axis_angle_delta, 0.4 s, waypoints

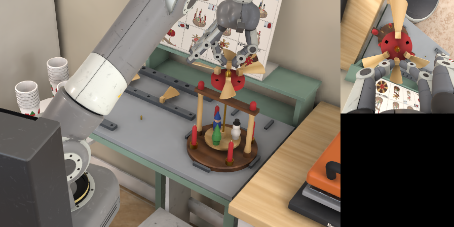R 650 -196 306, -7 8 -99, -25 96 9, 9, tips 0 -18 176, 30 106 172, 0 14 178, -30 101 174. Camera -658 -502 1095, 76 28 -59, 35 -94 2

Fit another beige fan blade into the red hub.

position: 0.0 0.1 -0.1; gripper: 0.0; thumb: 0.0 0.7 -0.3; index: 0.0 0.1 -0.1; middle: 0.0 -1.1 -0.4; ring: 0.0 0.6 -0.4
